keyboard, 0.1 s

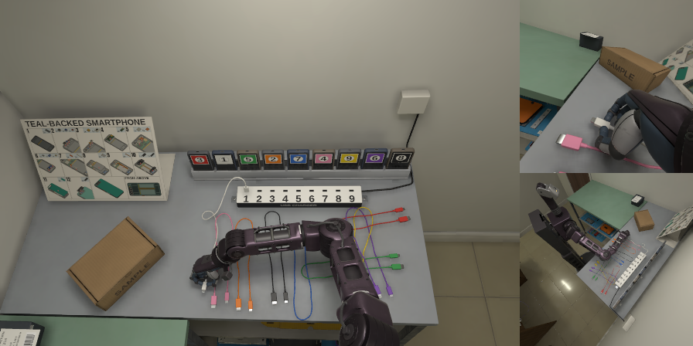R -262 1217 365, -9 90 -42, -98 0 21, 3, tips 15 28 90, 16 49 91, 6 38 55, -8 35 49, -18 34 44. Base. Camera 1240, -7 85 52, 100 8 0

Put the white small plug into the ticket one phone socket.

> r6 w4 i2 x3
